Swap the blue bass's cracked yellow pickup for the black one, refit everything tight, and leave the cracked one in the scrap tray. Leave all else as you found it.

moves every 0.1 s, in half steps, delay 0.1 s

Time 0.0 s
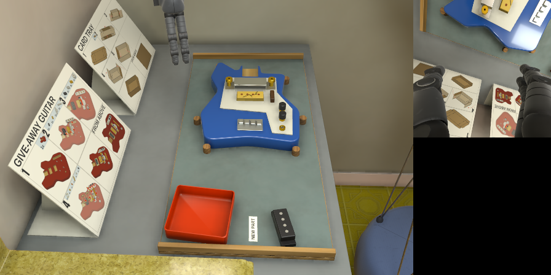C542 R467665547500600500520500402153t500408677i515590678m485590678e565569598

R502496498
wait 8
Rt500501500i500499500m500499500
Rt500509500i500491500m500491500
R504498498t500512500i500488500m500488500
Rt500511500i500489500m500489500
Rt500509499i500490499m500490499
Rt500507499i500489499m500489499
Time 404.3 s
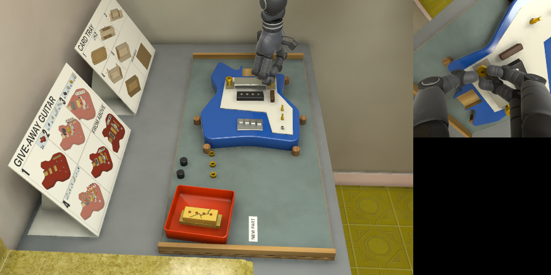C542 R540706554500600499418500443007t500481659i515517661m485504657e643602577

R504498498502596500500
R504500498502590500500t500505497i500495497e500512504
R502500498500566500500t500502499i500498499e502496500
R500498496500538500500t500499500i500501500m500501500
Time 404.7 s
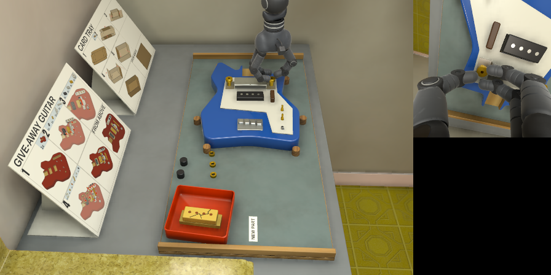C542 R541706555500600500400500498007t500481659i515517661m485504657e645603578

R498498496500506500500t500498500i500503500m500502500
R498498498500478500500t500496500i500504500m500504500
R496498498500444502500t500495500i500505500m500505500e496492496
R496496496500418502500t500495500m500514502
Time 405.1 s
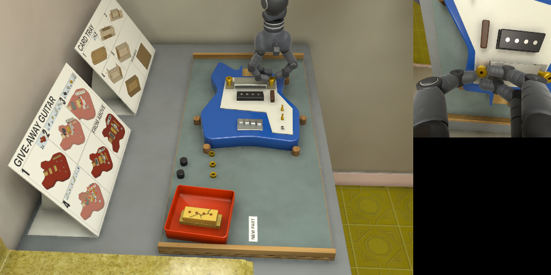C542 R540706555500600499400500496013t500478659i515520661m485506657e644602577

R496494494500406500500t500499500i500501500m500513502
R496496494500404500500t500502499e490488493
R496498494500402500500m500505501
R498496492500402502500e494488494
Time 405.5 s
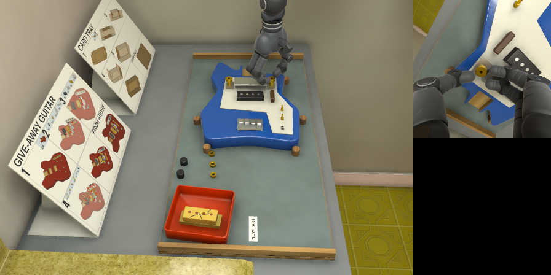C542 R539706554500600500427500432022t500476659i515522661m485519659e642599576

R500496492500402502500i500499499e494486492
R500496492500402500500e494484492
R500496492500402500500e492488494
R501496490500402500500e496488494
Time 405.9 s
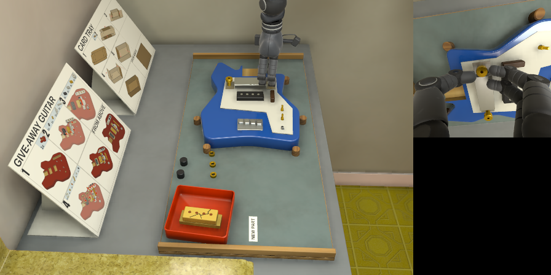C542 R539706553500600500493500400021t500477658i515521660m485520660e642595574

R502498492498404500500e498488494
R504498492498402500500e498488494
R504494492500402502500e500486494
R506496492500402502500e500486494
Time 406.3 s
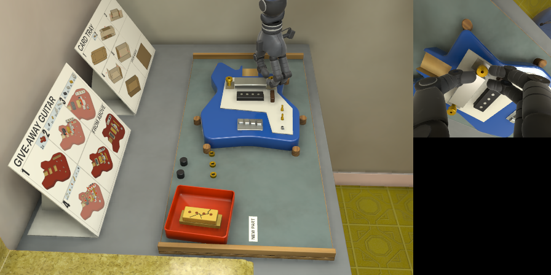C542 R539706551500600500569500427021t500477658i515521660m485520660e642591572

R508496494500402500500e500486494
R506496496500402500500e500486494
R508498496500402500500
R508498498498404502500e502486494
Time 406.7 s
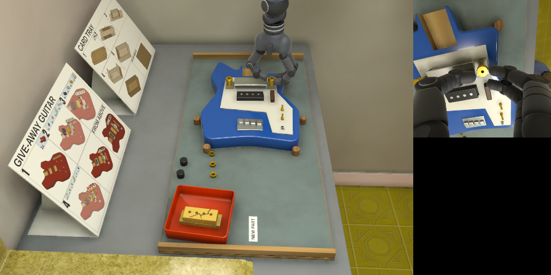C542 R540706551500600500599500484021t500477658i515521660m485520660e642587571

R508496500498402502500
R508494500500400500500
R506496500500404500500
R504496500500404502500e499482490
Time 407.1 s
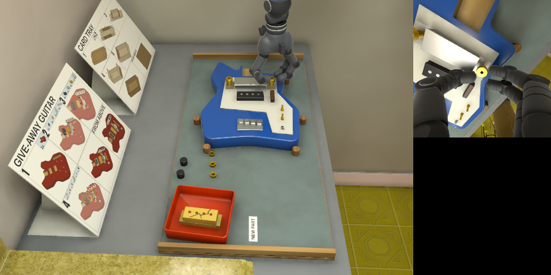C542 R542706551500600500578500562021t500477658i515521660m485520660e643583569

R506498502500404502500
R504496502500408500500t500502500i500498500m500498500
R502496502500432500500t500505500i500495500m500496500
R502498500500462500500m500496500e500508504
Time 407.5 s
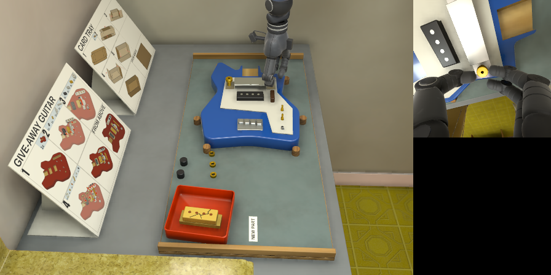C542 R542706552500600500526500597018t500479658i515520660m485519660e643579567

R502496498500484500500t500504500i500495500m500496500
Rt500498500i500500501m500496500
Rm500496501
Ri500500499m500496500
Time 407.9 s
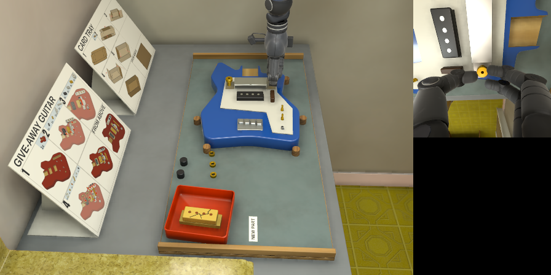C542 R542706552500600500519500598014t500480659i515518661m485515660e644580567

Rm500495500
R500498498500504500500m500495500e500514508
R500498498500512500500m500495500e501526514
R500498496500528500500t500503499i500499499m500500499
